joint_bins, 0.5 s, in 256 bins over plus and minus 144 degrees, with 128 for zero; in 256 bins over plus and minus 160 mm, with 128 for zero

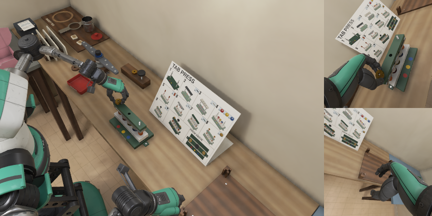R joints 121 94 -87 115 86 -81 22, 439 -410 259, 1 0 -100, 100 -1 1, 50, tips 15 14 124, 24 79 126, 7 79 126, -10 40 66, -21 39 59. L joints 109 68 -96 126 72 -63 42, 469 169 146, 0 1 -100, -93 36 0, 21, tips 14 -28 124, 24 -64 126, 6 -64 125, -10 -43 56, -22 -42 51. Torso joints 246. Base. Camera 313 -658 1064, 27 58 -77, 91 -42 0

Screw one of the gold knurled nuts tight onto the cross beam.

128 128 128 128 128 128 128 133 128 128 128 128 128 128 128 128 128 128 128 128 128 128 128 124 124 132 111 165 126 61 16 128 130 129 128 127 128 128 126 129 128 128 128 128 128 128 127 128 128 128
